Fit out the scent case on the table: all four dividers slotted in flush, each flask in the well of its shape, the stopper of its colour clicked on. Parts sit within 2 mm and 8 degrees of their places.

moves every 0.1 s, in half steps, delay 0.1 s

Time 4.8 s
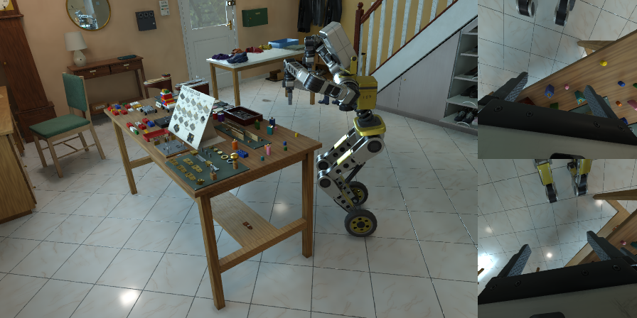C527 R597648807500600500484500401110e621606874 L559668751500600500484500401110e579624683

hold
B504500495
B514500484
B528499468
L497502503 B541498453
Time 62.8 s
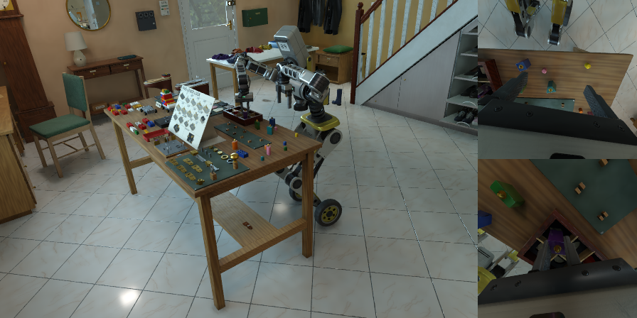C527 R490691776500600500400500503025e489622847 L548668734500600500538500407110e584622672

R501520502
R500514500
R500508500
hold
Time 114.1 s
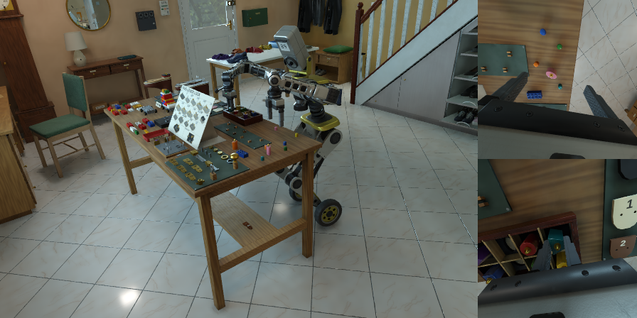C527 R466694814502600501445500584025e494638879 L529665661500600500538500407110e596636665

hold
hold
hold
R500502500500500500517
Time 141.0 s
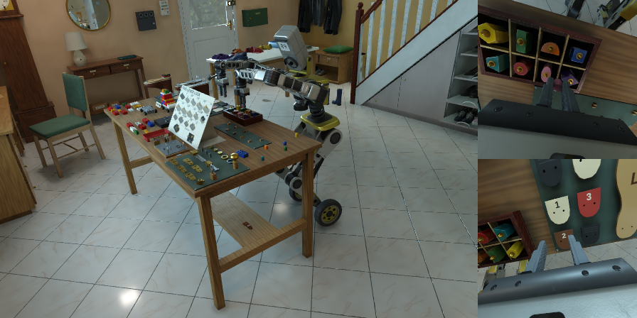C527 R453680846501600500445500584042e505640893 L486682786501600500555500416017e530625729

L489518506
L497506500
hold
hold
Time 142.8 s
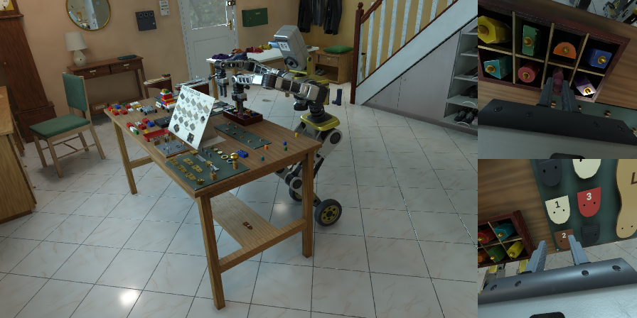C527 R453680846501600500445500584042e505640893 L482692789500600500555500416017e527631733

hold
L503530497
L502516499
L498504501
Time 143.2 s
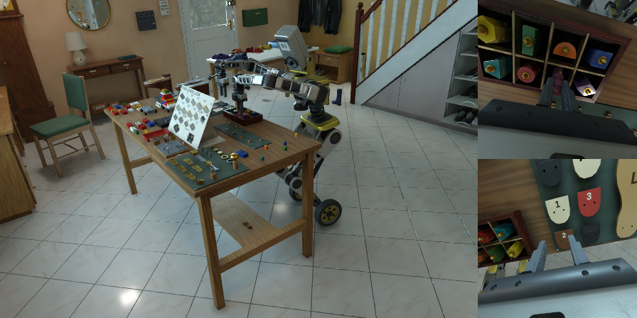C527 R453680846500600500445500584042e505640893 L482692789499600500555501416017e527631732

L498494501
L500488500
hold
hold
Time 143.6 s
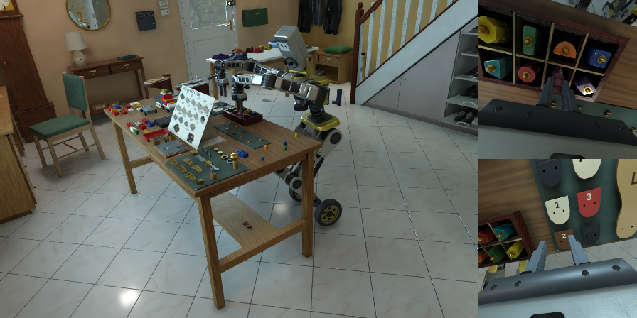C527 R453680846501600500445500584042e505641893 L482692789501600500555499416017e527631733

hold
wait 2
L500508500
L500514500e500500503
L500510500
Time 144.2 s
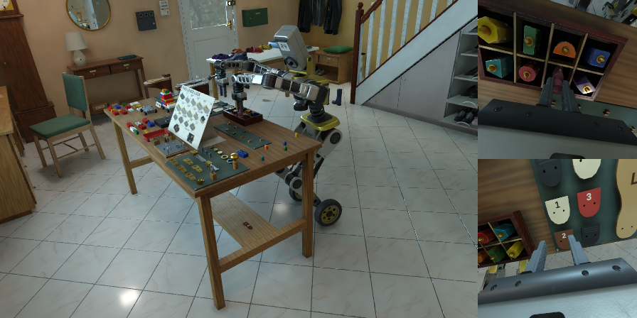C527 R453680846501600500445500584042e505640893 L482691789500600500555500416017e527631733

hold
hold
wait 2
L498504501500500500517
hold
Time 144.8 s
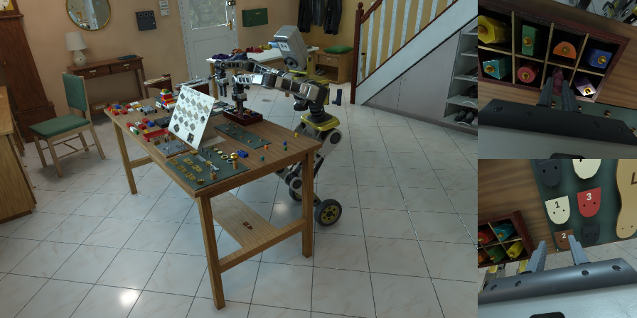C527 R453680846501600500445500584042e505641893 L482692789500600500555499416017e528630734

hold
hold
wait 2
L502476499
L503452495
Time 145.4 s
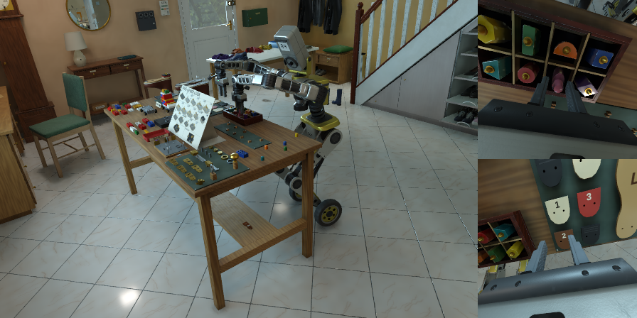C527 R453680846501600500445500584042e505641893 L482693789500600500555499416034e527630734

L517448471
L533460442
L544482418
L551502410
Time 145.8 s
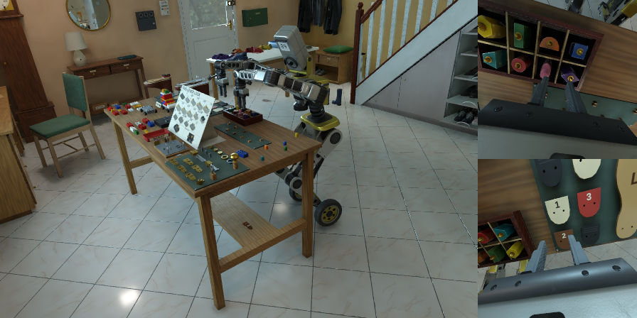C527 R453680846501600500445500584042e505641893 L487682781500600500555500416034e531625726

L553512406e544486401
L554514405e550488406
L554514405
L554512405
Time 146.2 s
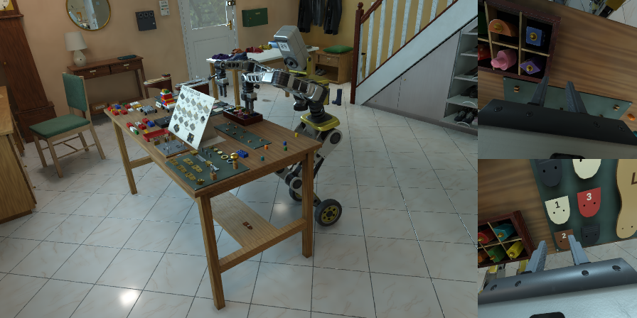C527 R453680846501600500445500584042e505641893 L499685760500600500555500416034e540621705

L554512405
L554514405
L553514406e576512429
L553514406
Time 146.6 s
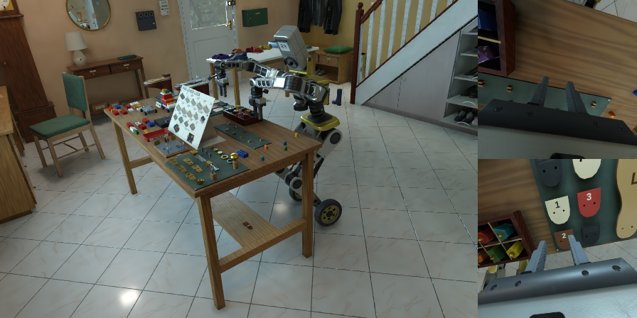C527 R453680846501600500445500584042e505641893 L511688740500600500555500416034e554624686

L553512406
L554512405
L554512405e596534451
L553514406e601532460
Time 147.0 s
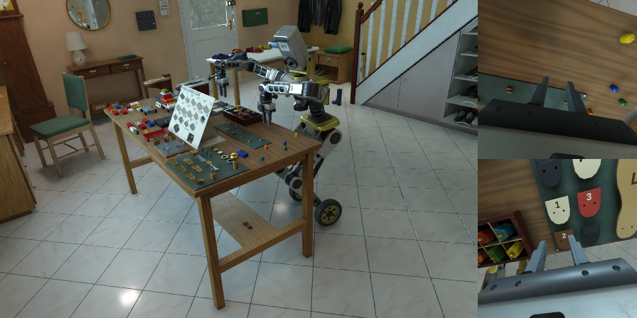C527 R453680846501600500445500584042e505641893 L523690719500600500555500416034e573629672

L553514406
L553512406
L553512406
L551512410
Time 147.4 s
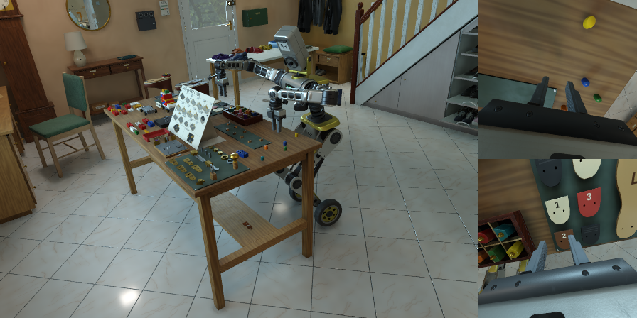C527 R453680846501600500445500584042e505641893 L534693699500600500555500416034e595639665

L539510427
L527506450
L513502474
hold
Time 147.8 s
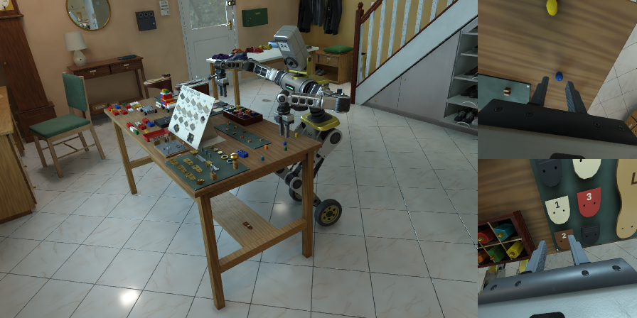C527 R453680846501600500445500584042e505641893 L542695686500600500555500416034e610648664

hold
hold
L500500500
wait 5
L500516500
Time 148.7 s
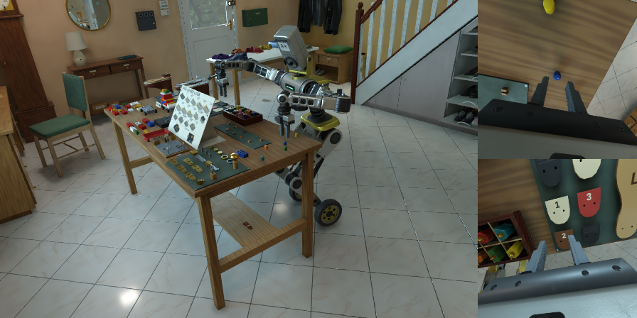C527 R453680846501600500445500584042e505641893 L542695685500600500555499416034e611648664

L499532498
L499542498
L497544500
L498538501
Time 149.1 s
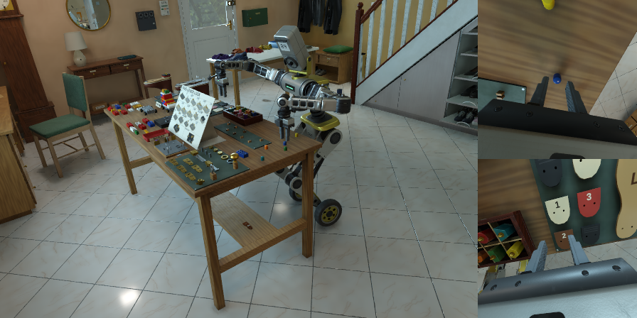C527 R453680846501600500445500584042e505641893 L542701685500600500555499416034e611649664

L500526500
L500512500
L500504500501500502500
hold
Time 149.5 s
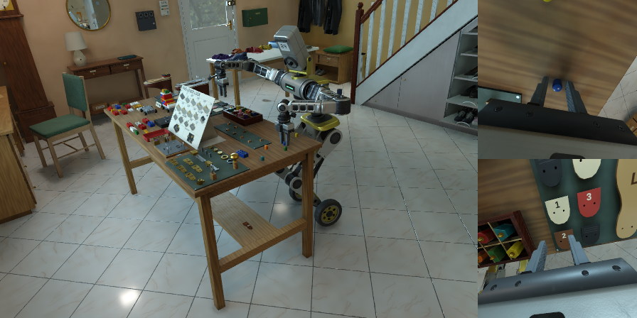C527 R453680846501600500445500584042e505641893 L542707685500600500555499416034e611650664

hold
L500498500500500500466
hold
hold
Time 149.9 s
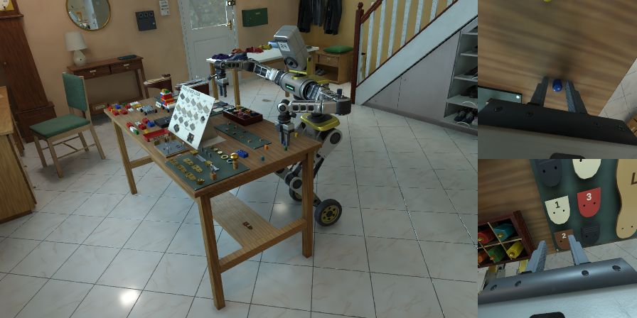C527 R453680846501600500445500584042e505641893 L542707685500600500555500416032e612651664

hold
hold
hold
L500476500
L498450504
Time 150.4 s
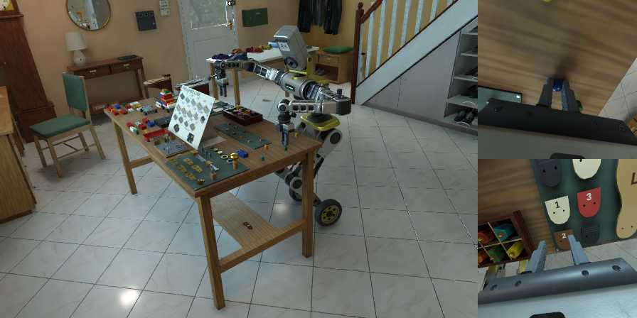C527 R453680846501600500445500584042e505641893 L542707685500600500555500416017e612651664

L492432522e484472500
L484428544
L472448571
L464478593
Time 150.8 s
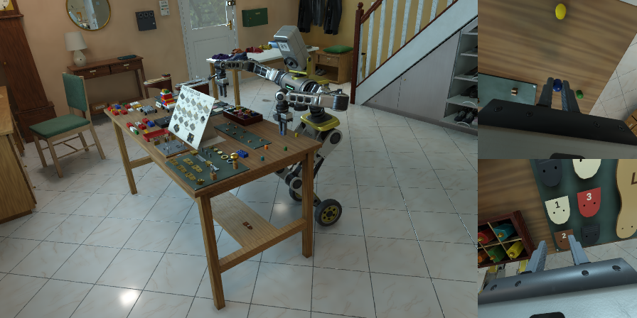C527 R453680846501600500445500584042e505641893 L540693689499600500555500416017e608645664

L459492602
L459494605e405446520
L459492605e403446529
L460492604e403452539
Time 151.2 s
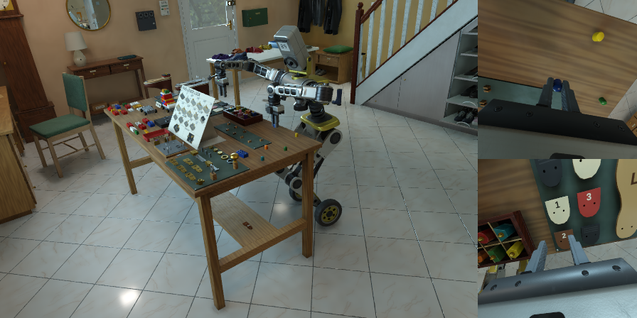C527 R453680846501600500445500584042e505641893 L531690713500600499555499416017e589634666

L460492604e402458548
L459492605e404462556
L459492605e408468564
L459492605e414474572
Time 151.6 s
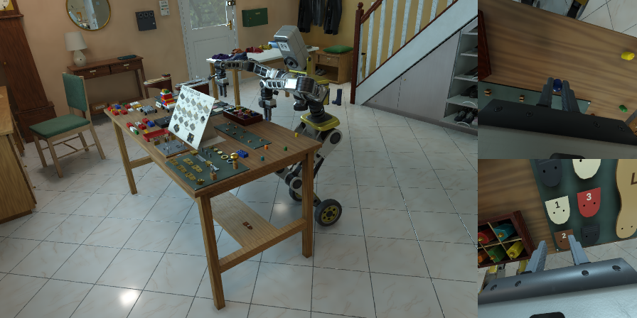C527 R453680846501600500445500584042e505640893 L522688736500600499555499416017e567624677

L457492603e419478578
L459492605e427482582
L460492604e434488587
L461492601e441492589
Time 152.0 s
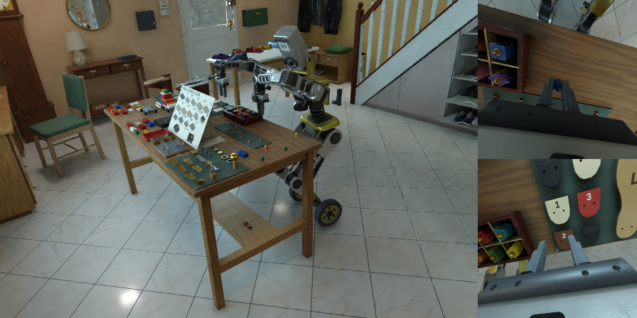C527 R453680846501600500445500584042e505641893 L513686758500600500555499416017e549619694

L461492601e447496591
L462492597
L470494578
L479496553
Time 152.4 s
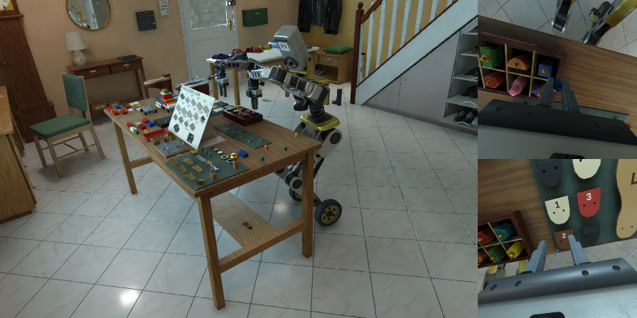C527 R453680846501600500445500584042e505640893 L505684780500600500555499416017e537618714

L487498526
hold
L500500500
hold
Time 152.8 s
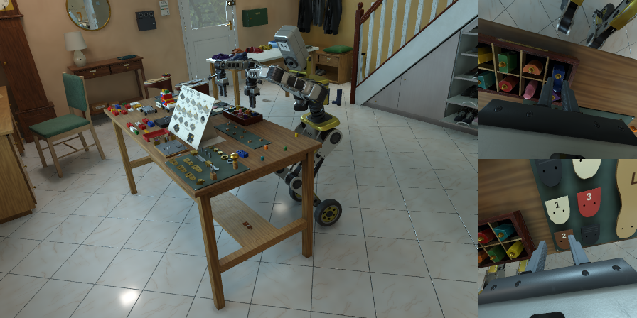C527 R453680846501600500445500584042e505640893 L503684785500600500555500416017e535619721

hold
hold
L502512499
L502524499
L502526499
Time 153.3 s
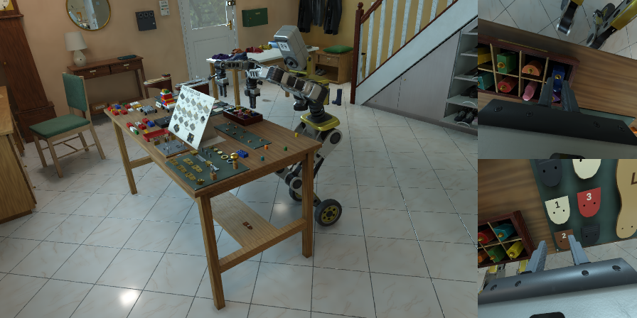C527 R453680846501600500445500584042e505640893 L503686785500600500555500416017e535619720

L503522500
L501520502
L500518500
L500510500
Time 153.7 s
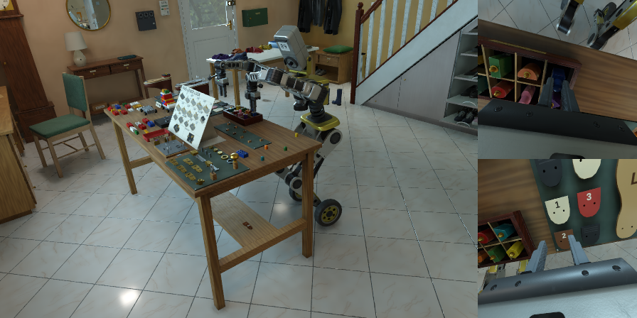C527 R453680846501600500445500584042e505640893 L503690785500600500555500416017e533621720

L500504500
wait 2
L502512499
L503520497
L503526497
L503530497
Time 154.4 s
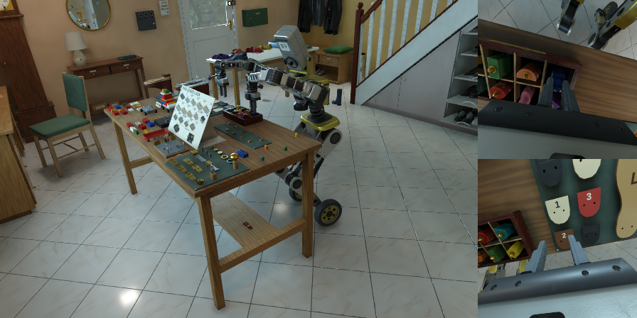C527 R453680846501600500445500584042e505640893 L504691785499600500555501416017e533622720

hold
hold
L502516499
L500502500
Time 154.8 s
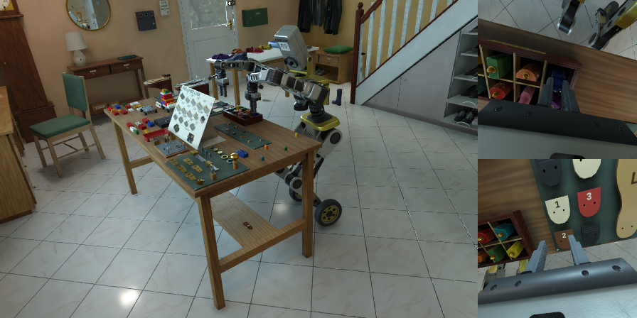C527 R453680846501600500445500584042e505640893 L504691785499600501555501416017e533622720

L500494500e504492505
L500488500
hold
hold
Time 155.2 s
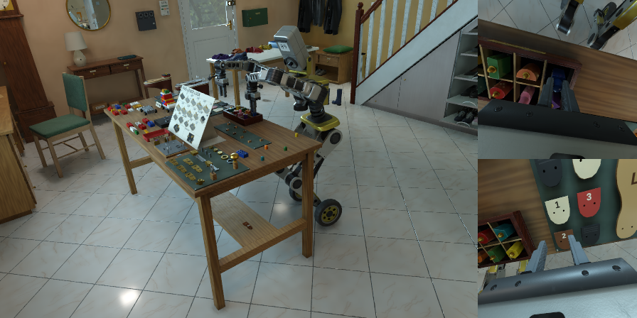C527 R453680846501600500445500584042e505641893 L504690785500600500555500416017e534621720

hold
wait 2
L500506500
L500512500
hold
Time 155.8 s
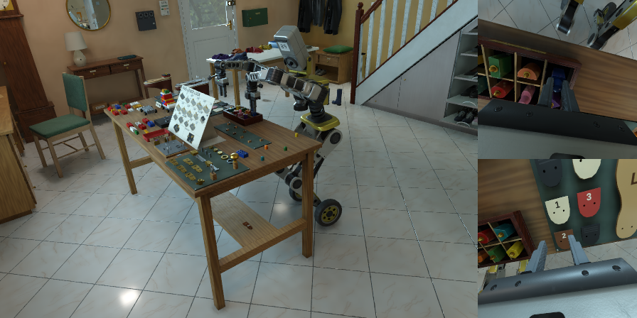C527 R453680846501600500445500584042e505641893 L503690785500600500555500416017e534621720

hold
hold
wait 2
L500502500500500500517
hold
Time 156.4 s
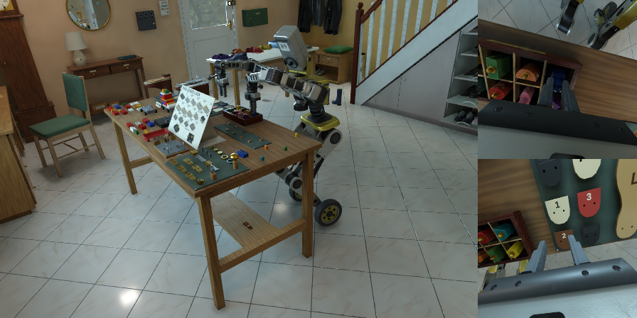C527 R453680846501600500445500584042e505641893 L503691785500600500555500416018e533622720

hold
hold
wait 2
L500476500
L501452494
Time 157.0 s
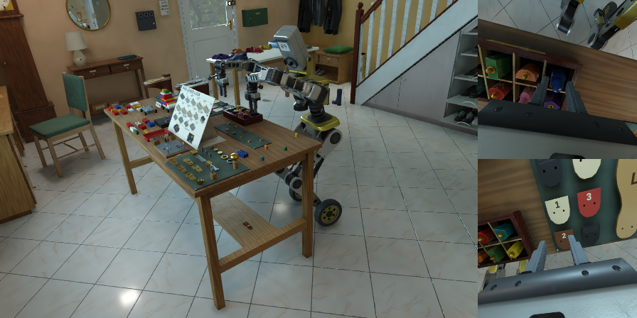C527 R453680846501600500445500584042e505641893 L503692785500600500555500416034e533622721

L502448465
L507462433
L510484407
L511504396e541502413
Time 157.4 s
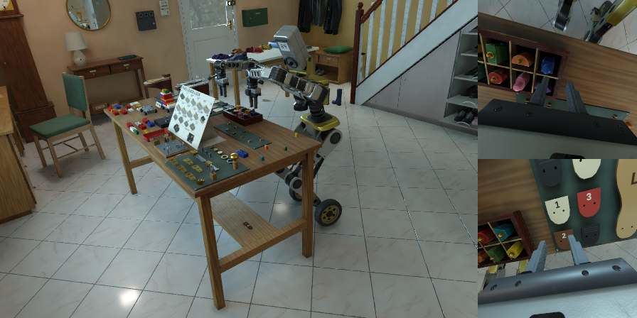C527 R453680846501600500445500584042e505641893 L505682775499600500555500416034e538618714

L512516390e546508414
L513516392e552514417
L513518392e553520422
L513516392e556522426
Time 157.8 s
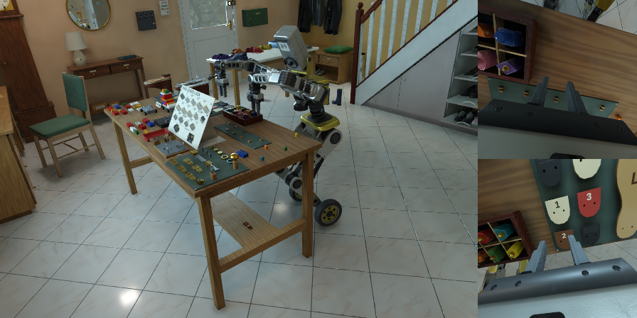C527 R453680846501600500445500584042e505641893 L507684751499600500555501416034e548620695

L512516390e560524434
L510516392
L512516393
L513516392
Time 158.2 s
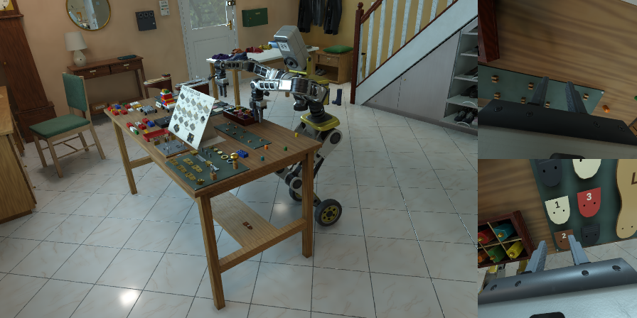C527 R453680846501600500445500584042e505641893 L510688728500600500555501416034e561626680

L512516390
L510516392e561524467
L510514392e558518474
L512514393
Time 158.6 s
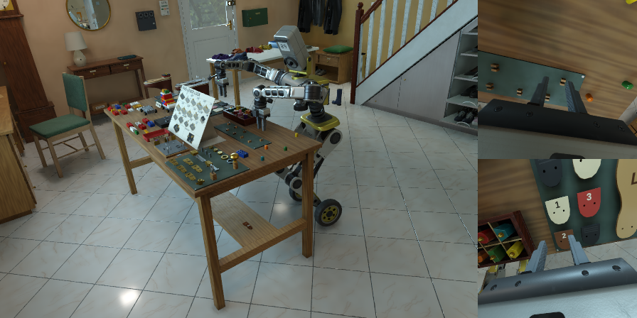C527 R453680846501600500445500584042e505641893 L513692704500600501555501416034e575632670

L512516393
L511516399
L509510418
L506508444
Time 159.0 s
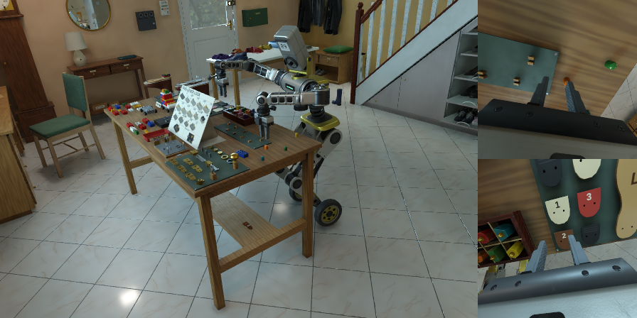C527 R453680846501600500445500584042e505640893 L515695682500600501555501416034e585638666

L503504472
hold
hold
hold
hold
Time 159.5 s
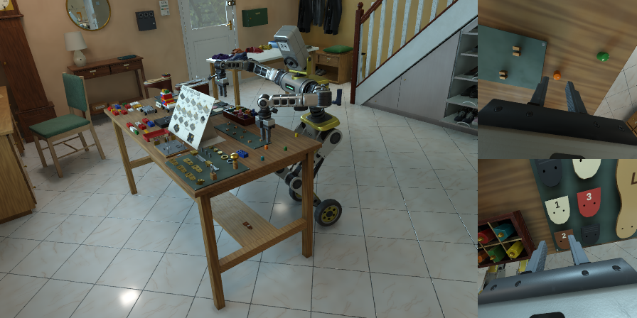C527 R453680846501600500445500584042e505640893 L516695676500600500555500416034e588640665

hold
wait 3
L500514500
L500530500
L500544500
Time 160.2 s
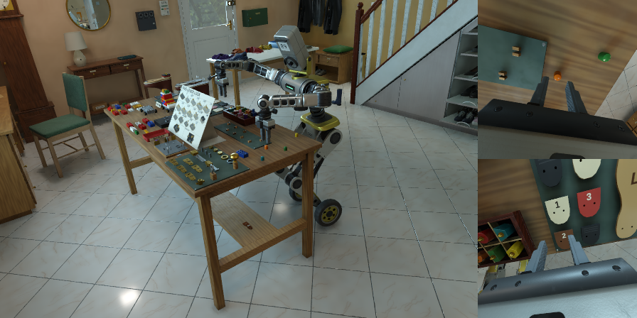C527 R453680846501600500445500584042e505640893 L516696676500600500555500416034e588640665

L500546500
L501536502e493504501
L500524500
L498510501
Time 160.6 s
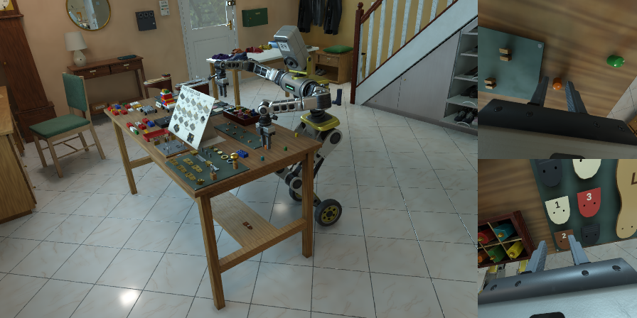C527 R453680846501600500445500584042e505641893 L516706676500600500555500416034e587642665

L500504500
hold
hold
L500500500500500500466
hold
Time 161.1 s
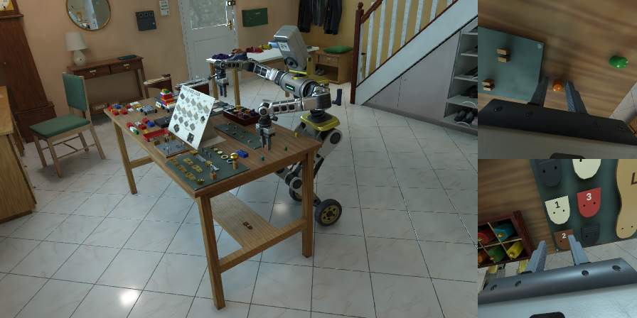C527 R453680846501600500445500584042e505641893 L516707677500600500555500416034e587642665

hold
hold
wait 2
L500476500
L500452503
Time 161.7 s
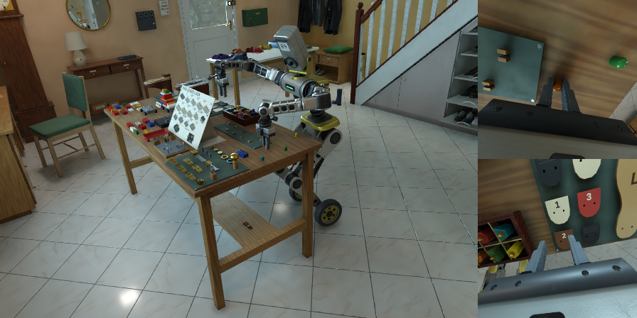C527 R453680846501600500445500584042e505641893 L516706677500600500555500416017e587642665

L497430518
L493426539
L488446568499500498500
L486474594e460468517
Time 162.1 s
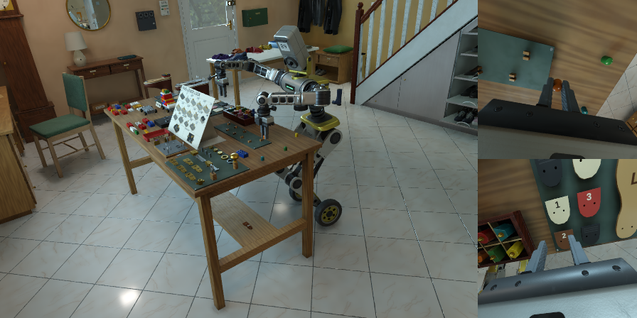C527 R453680846501600500445500584042e505641893 L515693681499600500555500416017e586638666

L481488605
L481488605
L483490606
L483490606
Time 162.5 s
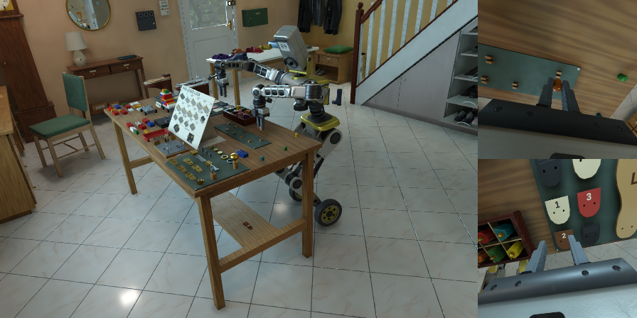C527 R453680846501600500445500584042e505641893 L511689705500600499555499417017e576632670

L481488605e440470540
L481488605e440468546
L481488605e439472552
L483488603e440478556
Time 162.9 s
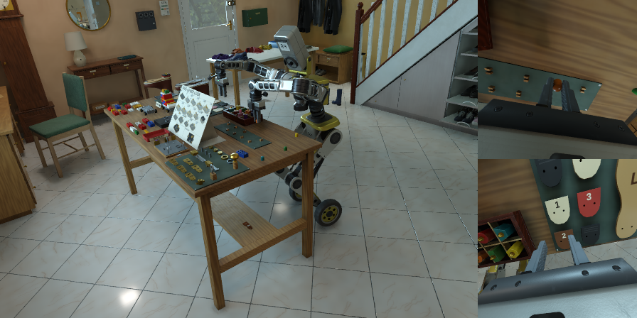C527 R453680846501600500445500584042e505640893 L507686728500600499555499416017e562626679

L481488605e442480562
L481488605e443482566
L481488605e447484571
L483488603e450486576
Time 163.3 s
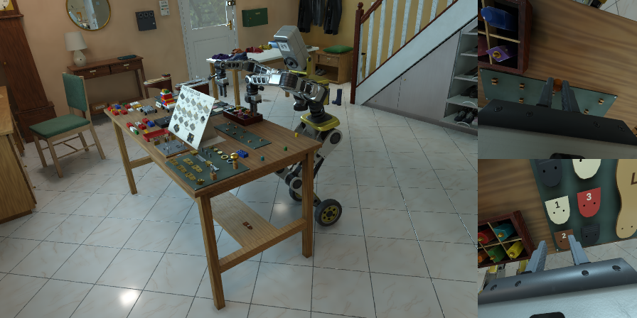C527 R453680846501600500445500584042e505641893 L503684751500600499555499417017e549621693

L481488605e454490580
L481488605501500502500e460492584
L483490603e465496587
L483488603e470498591
